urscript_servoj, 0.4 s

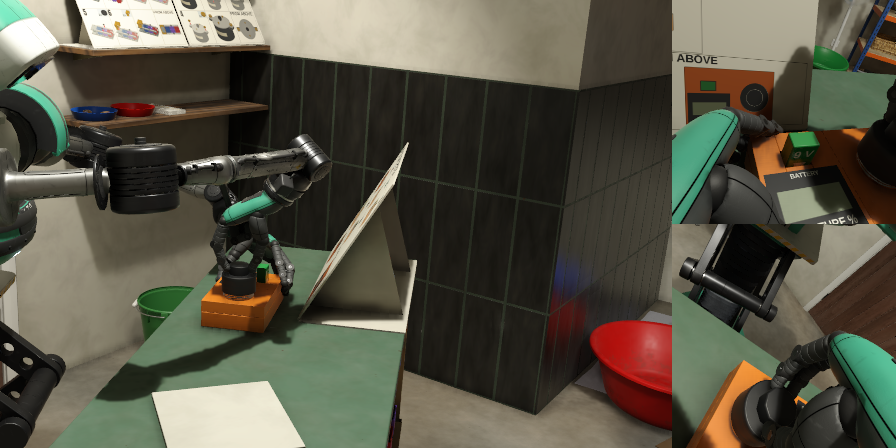R joints 104 0 -97 50 133 -105 -114, 476 44 108, -1 1 -100, -97 23 2, 27, tips 15 27 124, 25 68 125, 6 69 125, -10 43 56, -22 41 51. L joints 51 71 -58 110 111 -30 16, 498 146 42, -15 -76 -64, -98 20 -1, 96, tips 16 15 121, 22 -108 123, 4 -105 125, -12 -105 122, -28 -98 106. Torso joints 218. Base. Camera 510 -1332 572, 9 96 -27, 100 -8 6
servoj([1.8230, 0.0082, -1.6997, 0.8711, 2.3239, -1.8315, -1.9912]) # right
rq_move(184) # right
set_thumb([0.015, 0.027, 0.124]) # right
set_index([0.025, 0.068, 0.125]) # right
set_middle([0.006, 0.069, 0.125]) # right
set_ring([-0.010, 0.043, 0.056]) # right
set_little([-0.022, 0.041, 0.051]) # right
servoj([0.8959, 1.2378, -1.0055, 1.9111, 1.9442, -0.5250, 0.2854]) # left
rq_move(0) # left
set_thumb([0.016, 0.015, 0.121]) # left
set_index([0.022, -0.108, 0.123]) # left
set_middle([0.004, -0.105, 0.125]) # left
set_ring([-0.012, -0.105, 0.122]) # left
set_little([-0.028, -0.098, 0.106]) # left
set_torso([0.218])
set_base([0.000, 0.000, 0.0000])

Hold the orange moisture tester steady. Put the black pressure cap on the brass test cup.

servoj([1.8662, 0.3913, -1.7196, 1.4051, 2.3238, -1.1959, -1.1914]) # right
rq_move(224) # right
set_thumb([0.017, 0.054, 0.115]) # right
set_index([0.022, 0.055, 0.121]) # right
set_middle([0.006, 0.054, 0.119]) # right
set_ring([-0.010, 0.042, 0.056]) # right
set_little([-0.021, 0.041, 0.052]) # right
servoj([0.8965, 1.2345, -1.0084, 1.9086, 1.9478, -0.5392, 0.2837]) # left
rq_move(11) # left
set_thumb([0.012, 0.000, 0.124]) # left
set_index([0.019, -0.087, 0.128]) # left
set_middle([0.005, -0.092, 0.126]) # left
set_ring([-0.011, -0.097, 0.124]) # left
set_little([-0.028, -0.100, 0.105]) # left
